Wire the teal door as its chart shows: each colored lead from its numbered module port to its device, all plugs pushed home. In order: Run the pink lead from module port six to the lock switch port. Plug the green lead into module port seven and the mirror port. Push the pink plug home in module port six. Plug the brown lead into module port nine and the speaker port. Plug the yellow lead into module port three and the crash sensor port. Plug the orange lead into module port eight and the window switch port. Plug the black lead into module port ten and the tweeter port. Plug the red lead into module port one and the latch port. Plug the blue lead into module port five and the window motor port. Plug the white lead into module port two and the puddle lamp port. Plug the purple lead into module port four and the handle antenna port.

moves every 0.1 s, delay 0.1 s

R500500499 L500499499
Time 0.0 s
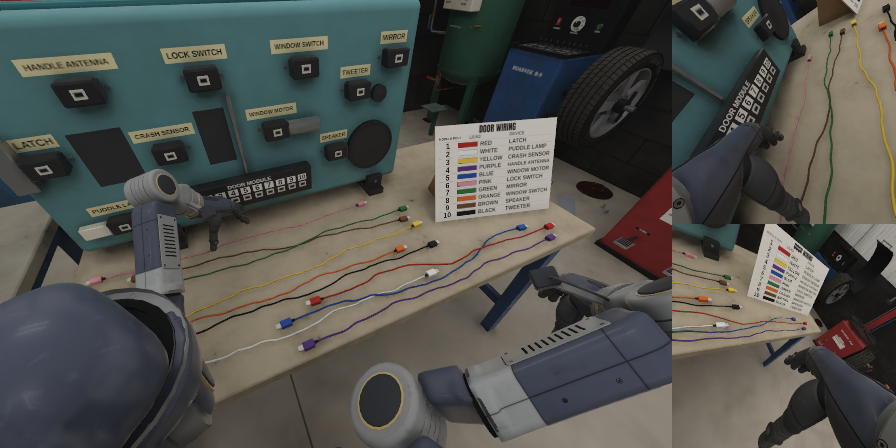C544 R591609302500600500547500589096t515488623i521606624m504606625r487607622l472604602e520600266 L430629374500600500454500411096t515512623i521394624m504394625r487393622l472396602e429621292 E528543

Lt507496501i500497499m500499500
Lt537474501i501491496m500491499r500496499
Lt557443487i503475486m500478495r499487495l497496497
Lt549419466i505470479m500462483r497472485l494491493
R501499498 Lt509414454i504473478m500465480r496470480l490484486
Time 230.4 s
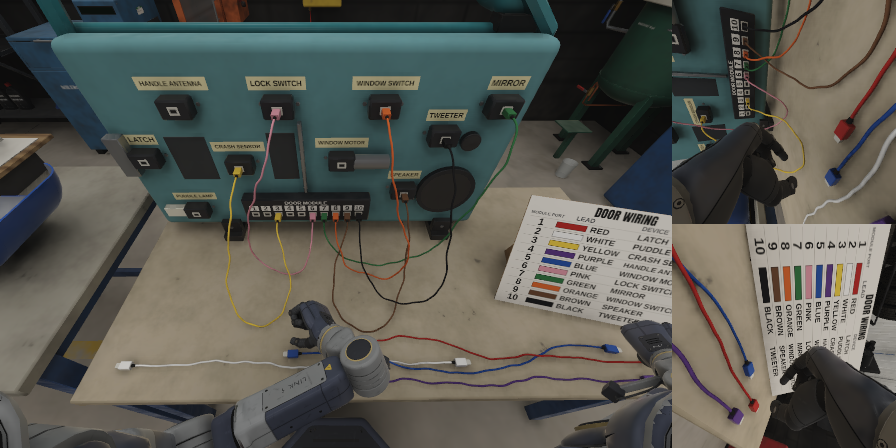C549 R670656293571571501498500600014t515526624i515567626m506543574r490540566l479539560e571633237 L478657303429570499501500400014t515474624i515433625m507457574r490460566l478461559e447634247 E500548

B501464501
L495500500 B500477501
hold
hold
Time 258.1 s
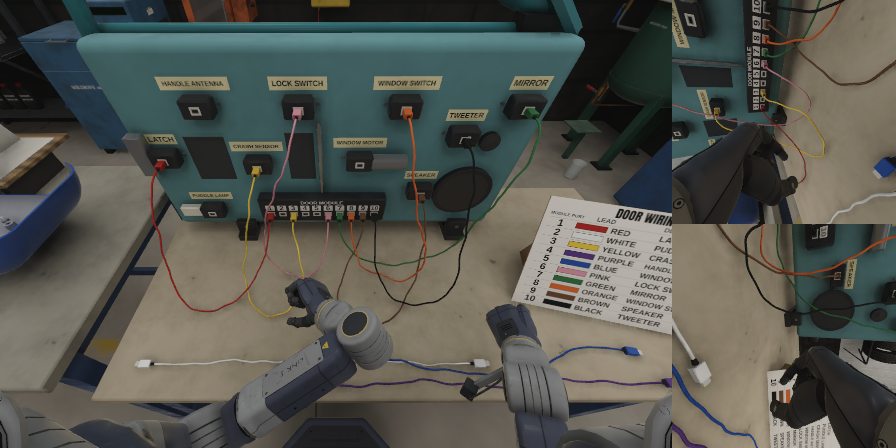C549 R599650300569570514480500598014t515526625i515567625m507543574r490540566l479540559e555620193 L478642309429570499501499400014t515474624i515433625m506456574r490460566l478461559e450634251 E500548

hold
hold
R499500499 L499500500
R498500500
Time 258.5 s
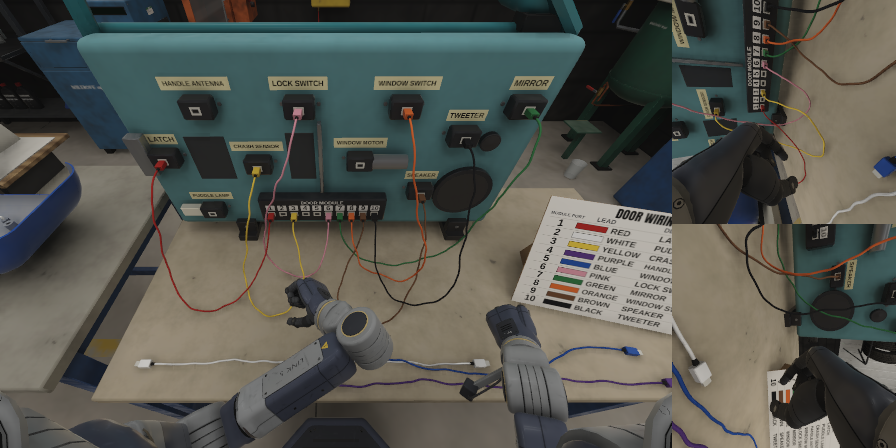C549 R598650301570570514480500598014t515526625i515567625m507543574r490540566l479540559e555620193 L478643309429571499501499400014t515474624i515433625m506456574r490460566l478461559e450634251 E500548

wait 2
R499500499
hold
R512501498500502500500 L502503498
R533504497500504500500 L508509496
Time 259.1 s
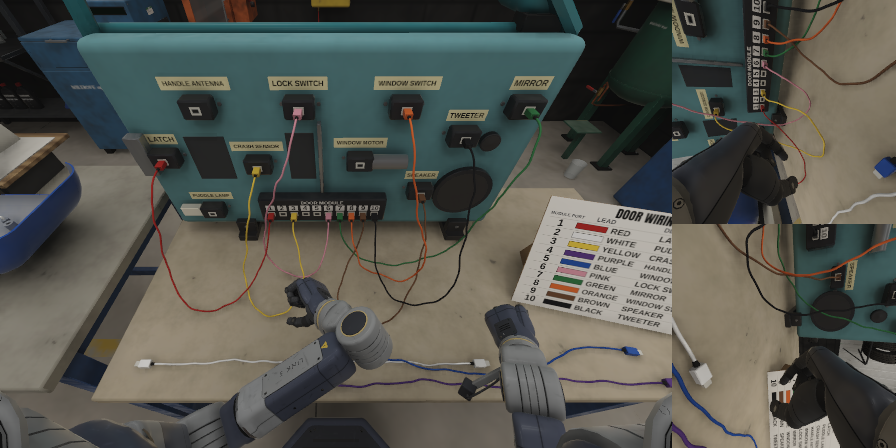C549 R599650301570570514480500598014t515526625i515567625m507543574r490540566l479540559e555620193 L478643309429571499501499400014t515474624i515433625m506456574r490460566l478461559e450634251 E500548

R548507497500506500500 L512513494
R553508497500506500500 L512514493
R553507497500506500500 L511514493
R552506497500506500500 L510513493
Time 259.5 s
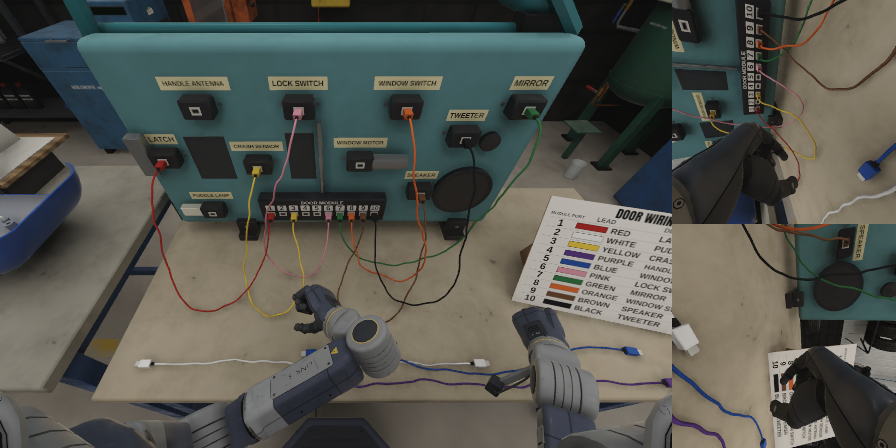C549 R619654300570571508489500599014t515526625i515567625m507543574r490540566l479540559e558625201 L482648306429570499501499400014t515474624i515433625m506456574r490460566l478461559e451634251 E500548

R551506498500506500500 L509512492
R550506498501505499500 L507512492
R548507497501504499500e511510528 L506512492
R545507497500503499500e521504519 L505511492
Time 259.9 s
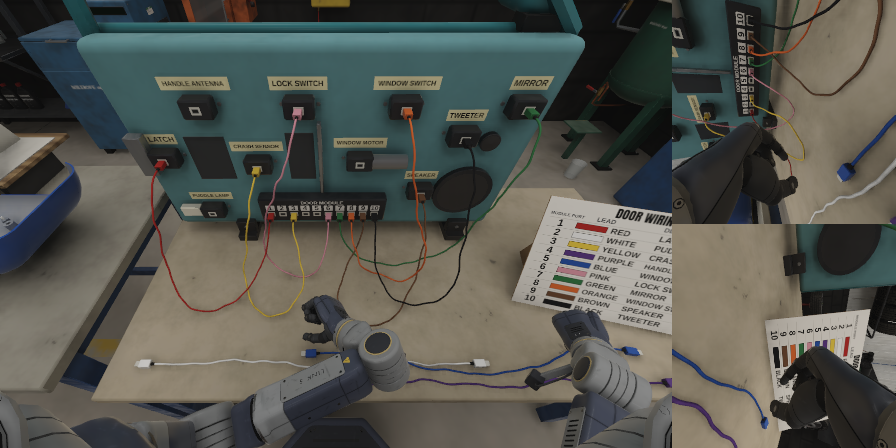C549 R642657299570571502497500600014t515526625i515567625m507543574r490540566l479540559e561631214 L486654303429570499501499400014t515474624i515433625m506456574r490460566l478461559e452634251 E500548

R543507498 L504510492
R546506498500501499500 L503511491
R550506499 L502512490
R548505500 L502511491
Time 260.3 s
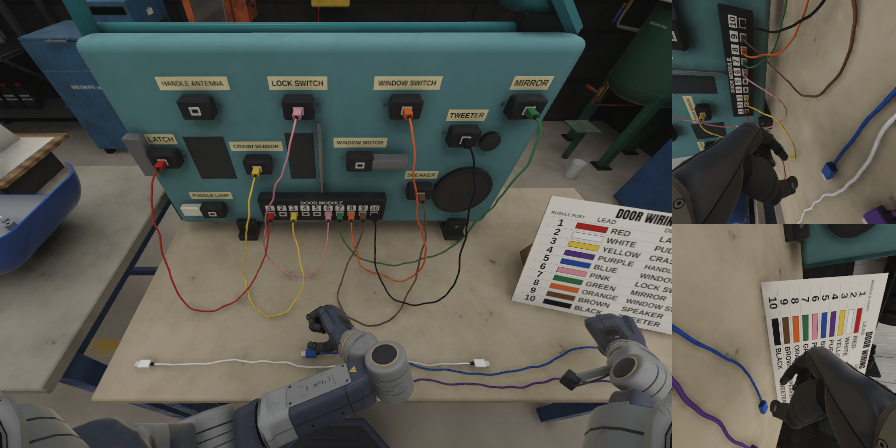C549 R662660298570571500500500600014t515526625i515567625m507543574r490540566l479540559e580626214 L488659300429570499501499400014t515474624i515433625m506456574r490460566l478461559e452634250 E500548

R542504500e541480500 L501510492
R531502499e528485502 L500507494
R520500499 L500504496
R510499499
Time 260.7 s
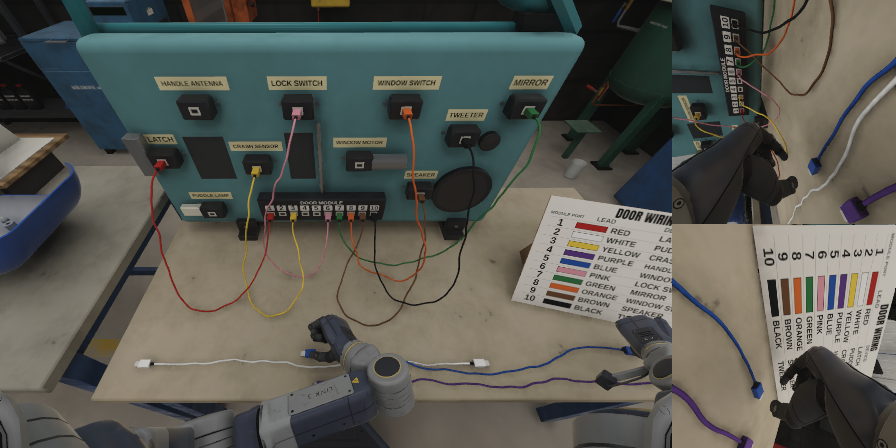C549 R678663299570571500500500600014t515526625i515567625m507543574r490540566l479540559e593619215 L489663297429570499501499400014t515474624i515433625m506456574r490460566l478461559e451634249 E500548

L499500498
hold
hold
hold
